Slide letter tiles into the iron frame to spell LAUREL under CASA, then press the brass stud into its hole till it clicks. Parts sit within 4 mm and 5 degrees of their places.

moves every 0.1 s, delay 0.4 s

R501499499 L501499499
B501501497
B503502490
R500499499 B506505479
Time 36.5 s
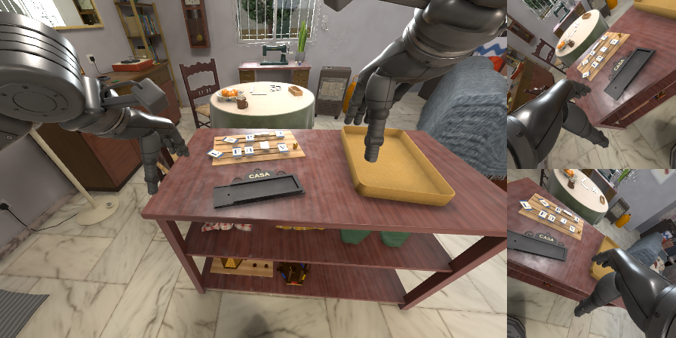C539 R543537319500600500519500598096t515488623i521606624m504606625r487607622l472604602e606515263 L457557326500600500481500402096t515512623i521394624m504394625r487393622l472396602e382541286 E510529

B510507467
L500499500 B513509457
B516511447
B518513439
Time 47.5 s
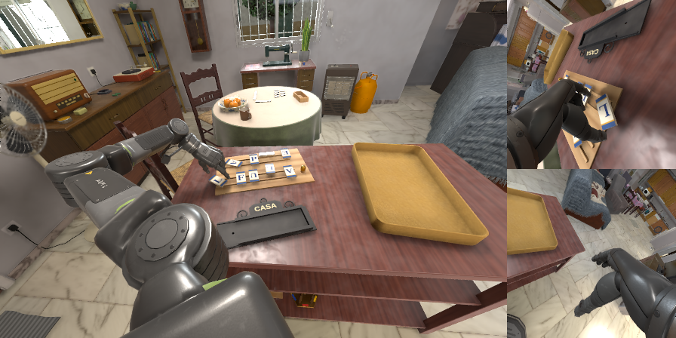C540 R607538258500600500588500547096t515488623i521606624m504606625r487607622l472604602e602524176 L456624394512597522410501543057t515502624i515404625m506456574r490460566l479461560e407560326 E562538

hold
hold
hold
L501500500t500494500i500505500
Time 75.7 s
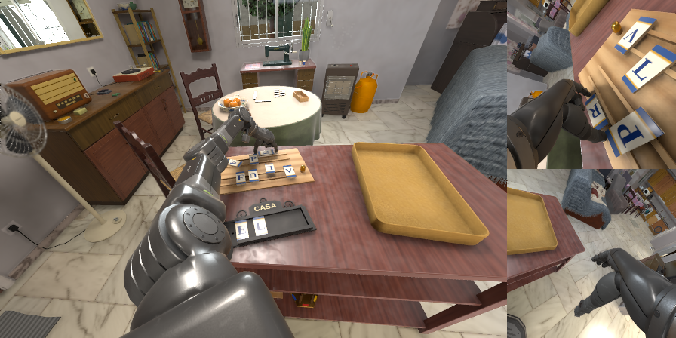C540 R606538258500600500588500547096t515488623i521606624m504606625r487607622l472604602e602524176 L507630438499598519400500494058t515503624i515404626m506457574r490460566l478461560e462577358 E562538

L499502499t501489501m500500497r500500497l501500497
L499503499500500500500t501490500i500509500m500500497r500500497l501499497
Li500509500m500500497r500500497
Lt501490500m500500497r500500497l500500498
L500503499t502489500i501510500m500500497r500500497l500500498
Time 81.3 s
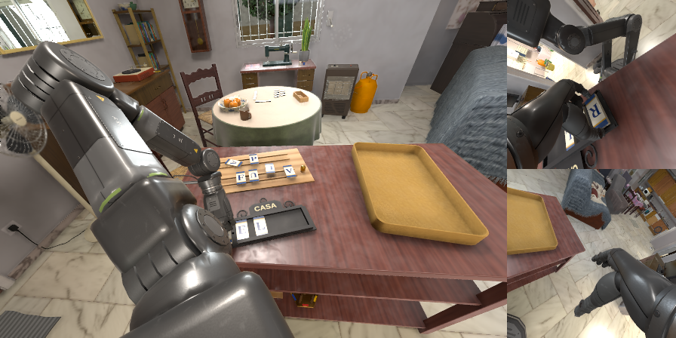C540 R606538258500600500588500547096t515488623i521606624m504606625r487607622l472604602e602524176 L469628332519598502487501599048t514496625i515411625m506455563r490458556l478459551e424517332 E562538

Lt500491500i501509500
L499499499t500497500i500503500
L498496499t500501500i500499500
L495493499500499500500t500501500i500499500
L488494497500498500500t500502500i500498500
L482497496500497500500t500502500i500498500
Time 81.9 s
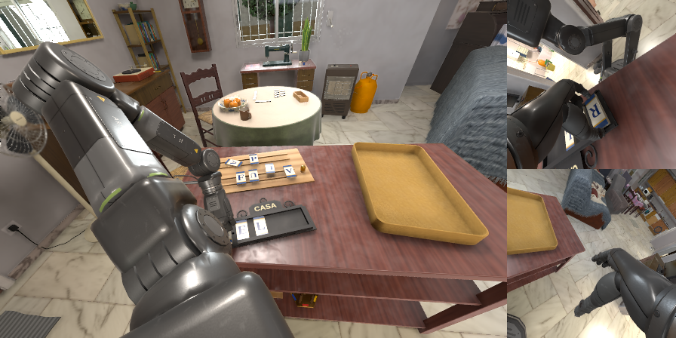C540 R606538258500600500588500547096t515488623i521606624m504606625r487607622l472604602e602524177 L469628332519598501487501599048t514496625i515411625m506455563r490458556l478459551e425517332 E562538

L483499496500497500500t500504500i500495500m500501502r500501502l500501501
L488499497500497500500m500501506r500500504l500501503
L493499498m500502507r500501503l501502504
Lt501501500m500500506r500501506l501501505
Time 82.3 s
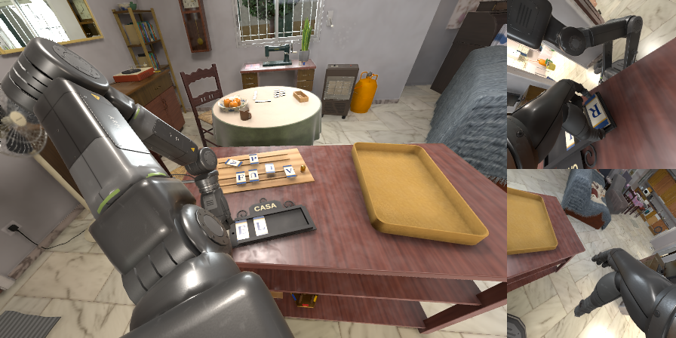C540 R606538258500600500588500547096t515488623i521606624m504606625r487607622l472604602e602524176 L466626332519598501486501599051t514498624i515409625m506455563r490458556l478459551e424516330 E562538

L501499500m500500505
Lm500499504r500501505l500500503
Lt500497500i500503500l500500503
L500499499t500492500i500509500
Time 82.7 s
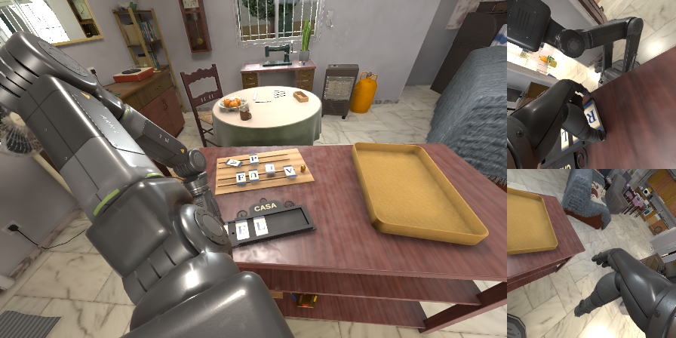C540 R606538258500600500588500547096t515488623i521606624m504606625r487607622l472604602e602524177 L461626331520598502482501598056t514502624i515404625m506457568r490458560l478460554e422514327 E562538

L499499499t500488500i500512500
L497499499t500488500i500512500
L497499499t500489500i500512500
L498499499t500490500i500512500
